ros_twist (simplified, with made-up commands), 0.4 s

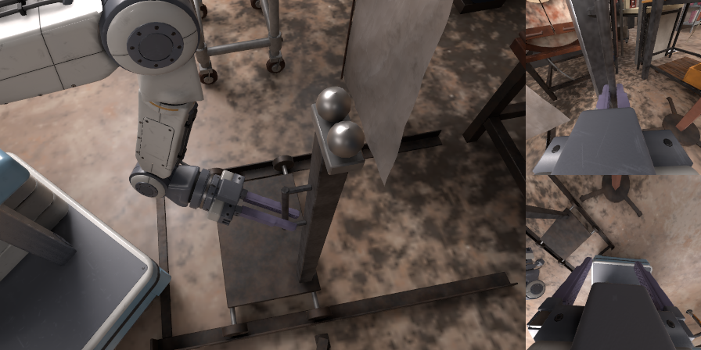R 600 106 764, 0 0 -100, 0 -100 0, 80. L 642 466 591, 90 33 -29, 35 -94 0, 12. Camera 755 274 1186, -30 35 -88, 82 57 -5

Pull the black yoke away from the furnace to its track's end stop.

right_twist: {linear: {x: 0.000, y: 0.000, z: 0.000}, angular: {x: 0.00, y: 0.00, z: 0.00}}
right_gripper: {position: 0.080}
left_twist: {linear: {x: -0.151, y: -0.152, z: 0.001}, angular: {x: 0.00, y: 0.00, z: 0.00}}
left_gripper: {position: 0.000}
